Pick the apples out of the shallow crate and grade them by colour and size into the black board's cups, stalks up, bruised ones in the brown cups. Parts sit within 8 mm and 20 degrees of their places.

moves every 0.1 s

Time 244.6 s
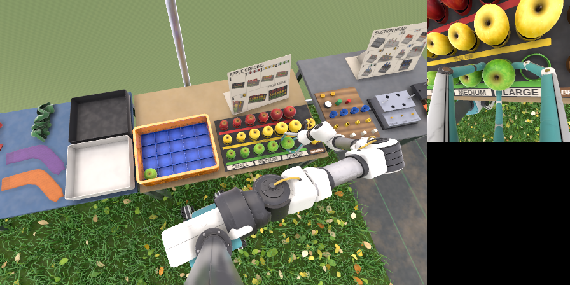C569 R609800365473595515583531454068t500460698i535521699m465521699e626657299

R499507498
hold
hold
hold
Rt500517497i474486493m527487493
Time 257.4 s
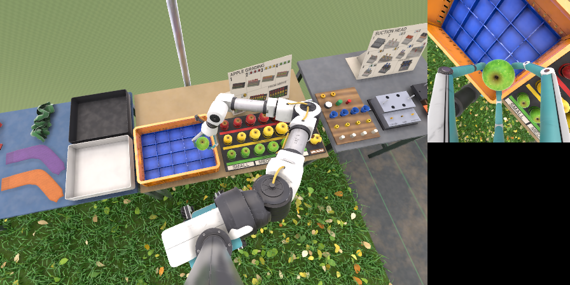C569 R483769353472595487586531541068t500460698i534521699m464521699e588678344

R565501517500512500500
R565501516500512500500t500523496m533477489
R565500516500512499500
R565501514500512499500
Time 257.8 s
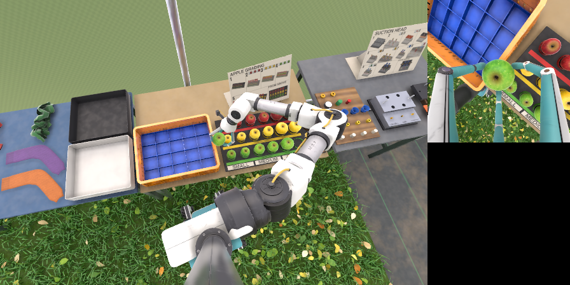C569 R506770360470595491591531528068t500460698i534520699m464521699e604672332

R566501513500513500500
R567501511500513500500
R567501511500513500500
R567501510500512500500
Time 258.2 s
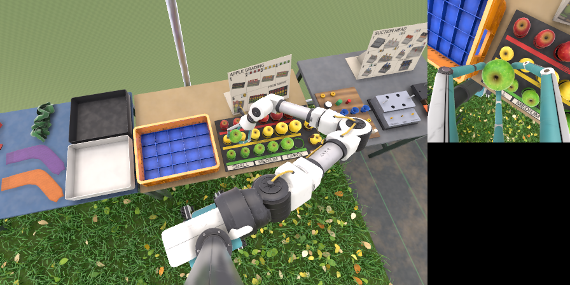C569 R530771366469595496594531513068t500460698i534520699m464521699e616665320

R566501508500512500500
R567501507500512500500
R567501505501512499500
R567501504501512499500
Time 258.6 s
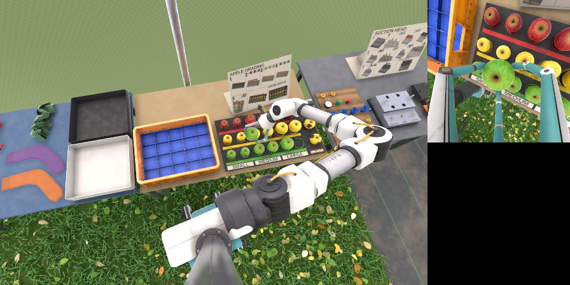C569 R553772369469595500595531499068t500459698i534520699m464521699e623656309

R567501503501512499500i470481491m533479489
R567501502500512500500e510485477
R568501501500512500500e508490480
R567500500500512500500
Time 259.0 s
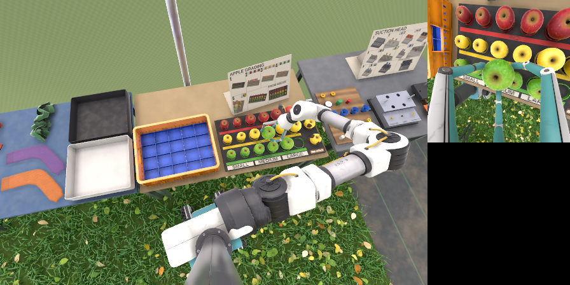C569 R577772371469595505594531485068t500459698i534520699m465521699e627650300

R567500499501511500500
R567501498501510499500
R568502496501508499500
R567504496500506499500
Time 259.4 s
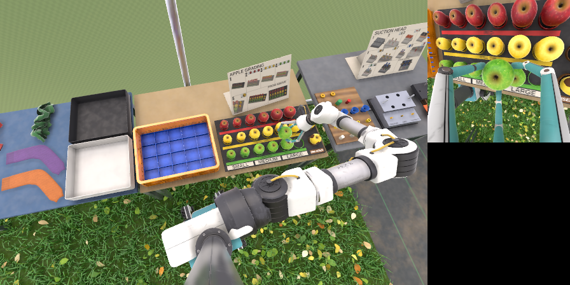C569 R601774371470595509591531473068t500459698i534520699m465521699e628647295

R566509495500505500500
R562515495
R553525495501502499500
R541534495
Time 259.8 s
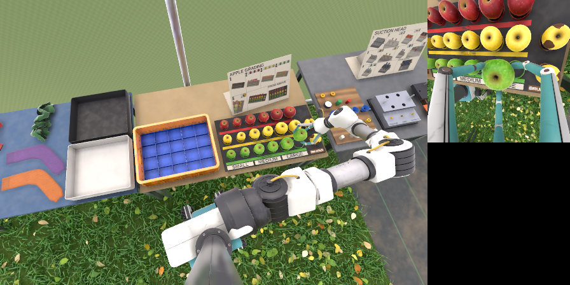C569 R624780370470595510590532469068t500459698i534520699m465521699e627650296

R525539496
R512539498
R503535499
R500529499
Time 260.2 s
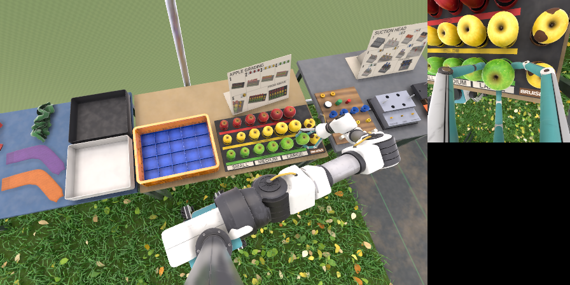C569 R630794369470595510590531469068t500459698i534520699m465521699e624658304

R499522498
R498515498
R498507498
hold
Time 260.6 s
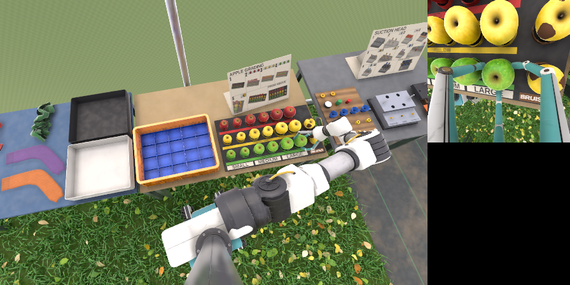C569 R630801369471595510590531469068t500459699i534519699m465520699e622662307

hold
R499499499
hold
Rt499519497i477487494m524483494
Rt500506499i492496499m508494499
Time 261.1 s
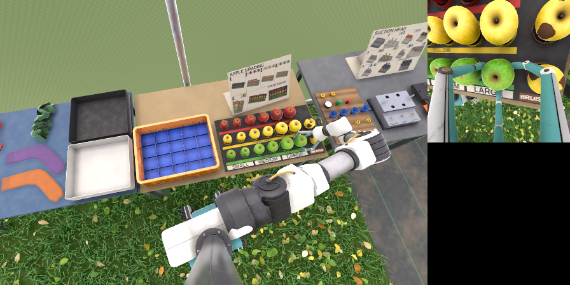C569 R631801369471595510590531469069t500458699i534519699m464520699e623662308

R499499499500500501500t500499500i501500500m500501500
Rt500499500i501501500m499501500
Rt500499500i502501500m499501500
Rt500499500i502501500m499501500
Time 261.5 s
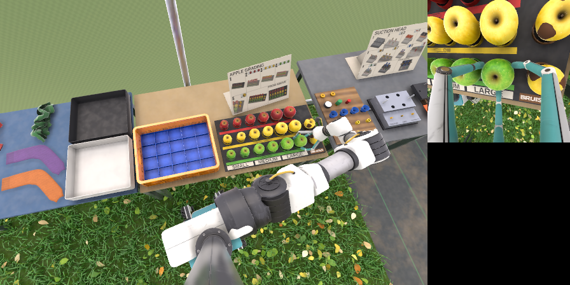C569 R631801369470595510590531469074t500455699i536520699m462522699e622663308

Rt500496500i505503500m496502500
Rt500495500m496502500
Rt500496501
Rt500500501i502501501
hold
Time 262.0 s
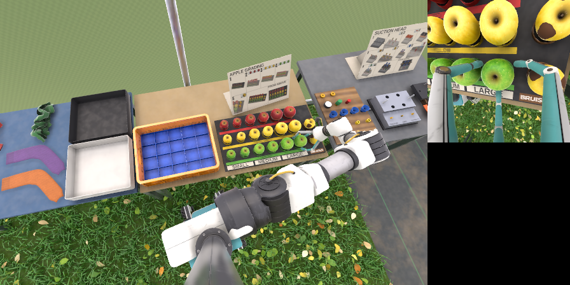C569 R631801369470595510590531469083t500452700i542524700m459524699e622663308

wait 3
R498497498
hold
R498497499
hold
hold
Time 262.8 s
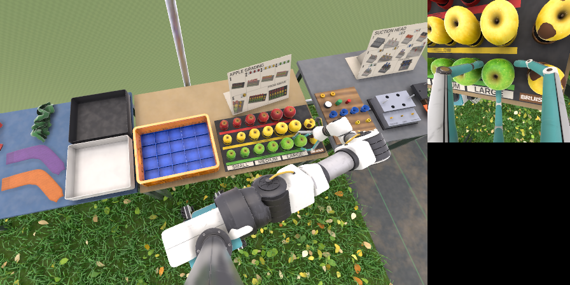C569 R631801369470595510590531469083t500452700i542524700m459524699e623663308

hold
R501488497
R502476497499500499500
R496461499499500498500
